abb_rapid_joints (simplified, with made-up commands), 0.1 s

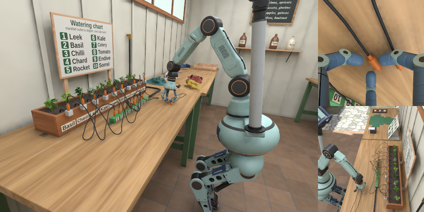R joints 15 20 114 19 37 -149, 418 -79 11, 6 14 -99, -49 86 9, 28, tips 0 -22 132, 19 11 133, -19 11 133. Torso joints 186. Base. Camera 59 1074 418, 32 -88 -35, -93 -36 6
MoveAbsJ [14.9,19.7,113.7,19.0,36.6,-149.4], v10, fine, tool0;
g_MoveTo 28.3;
Set_thumb [0.0,-22.1,132.4];
Set_index [19.1,11.0,132.5];
Set_middle [-19.3,11.1,132.8];
Set_torso [185.7];
Set_base [0.0,0.0,0.0];

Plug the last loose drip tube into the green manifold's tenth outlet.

MoveAbsJ [14.7,21.1,113.9,19.6,34.9,-150.1], v150, fine, tool0;
g_MoveTo 28.6;
Set_thumb [0.0,-22.3,132.4];
Set_index [19.4,11.0,132.5];
Set_middle [-19.6,11.2,132.8];
